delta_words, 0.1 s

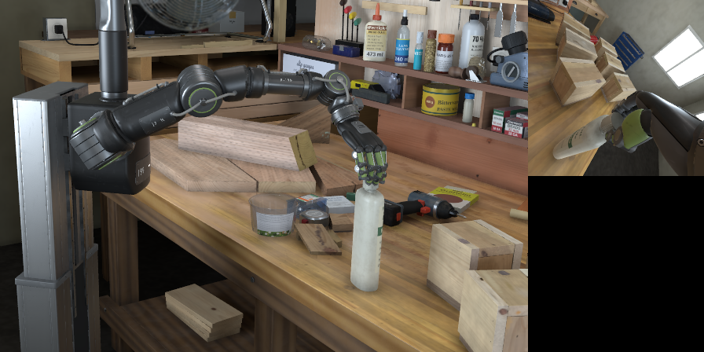R 247 467 1595, 1 100 -4, 65 -4 -76, 30, tips 15 32 113, 26 79 114, 7 78 114, -11 74 112, -28 76 99. Camera 731, 1 29 96, 100 -3 0

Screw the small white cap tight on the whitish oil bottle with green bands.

R down 1 near 1 tipaway 0 open 4t500499500i500501500m500502500r500504500l500503499
